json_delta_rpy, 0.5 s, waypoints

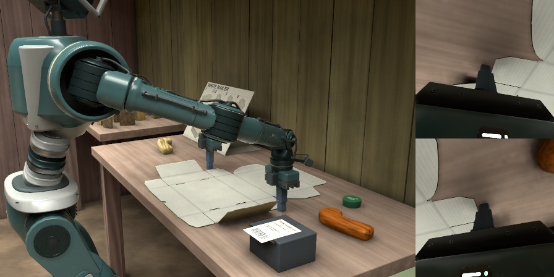R 582 -240 14, 0 -4 -100, -3 -100 4, 0. L 591 222 14, 0 4 -100, -2 -100 -4, 0. Base. Camera -193 -1217 543, 46 85 -25, 88 -48 -1

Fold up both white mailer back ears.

{"right": {"position": {"x": 0.8, "y": 5.8, "z": -2.4}, "rotation": {"roll": 0.1, "pitch": -0.1, "yaw": 0.1}}, "left": {"position": {"x": -0.1, "y": -6.8, "z": -2.6}}, "base": {"forward": -0.1, "left": -0.1, "turn_left": 0.0}}
